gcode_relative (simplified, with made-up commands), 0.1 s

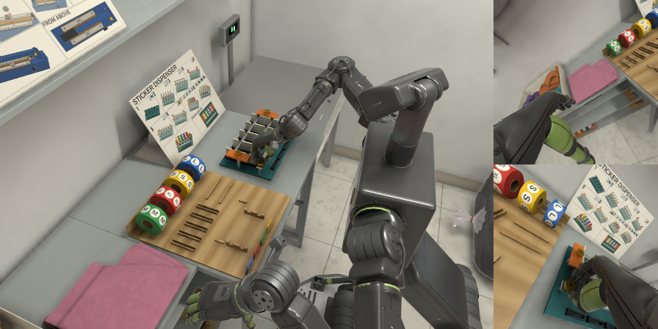R 416 -227 845, 1 0 -100, 97 -24 1, 6, tips 14 37 123, 24 65 126, 6 50 121, -10 43 56, -22 42 51. L 309 437 1021, -1 0 -100, -100 0 1, 96, tips 15 12 123, 21 -106 124, 4 -106 125, -13 -107 122, -28 -104 102. Base. Camera 146 784 1792, 23 -70 -68, -95 -31 0

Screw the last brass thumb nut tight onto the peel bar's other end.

T1 G91 G1 X-0.4 Y0.3 Z0.1 A-0.2 B0.1 C-2.8 S0.0
T1 M100 (middle) 0.3 -2.1 -1.2
